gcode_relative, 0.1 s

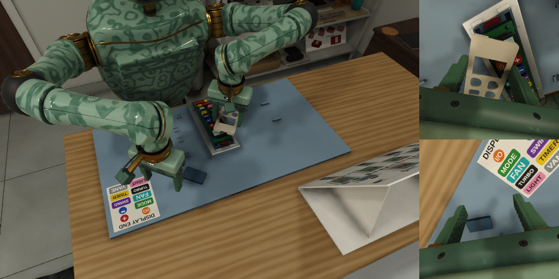R 638 -138 893, 0 0 -100, -72 -69 0, 71. L 517 100 886, -1 0 -100, -68 -73 1, 61. Base. Camera 989 -180 1468, -57 27 -78, 42 91 0

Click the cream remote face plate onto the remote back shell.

T2 G91 G1 X1.9 Y-7.9 Z-0.1 A0.0 B0.1 C9.8 S51.2
